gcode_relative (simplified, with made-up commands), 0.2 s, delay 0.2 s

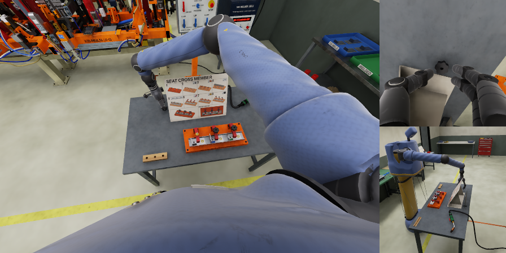R 823 93 60, 4 -17 -99, 97 23 0, 41, tips 0 -33 176, 15 31 178, -15 31 178. Base. Head -8 58. Camera 127 -12 841, 52 -7 -85, -14 -99 0

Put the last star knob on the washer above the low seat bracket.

G91 G1 X1.0 Y-0.8 Z-7.9 A0.0 B0.0 C0.0 S41.4
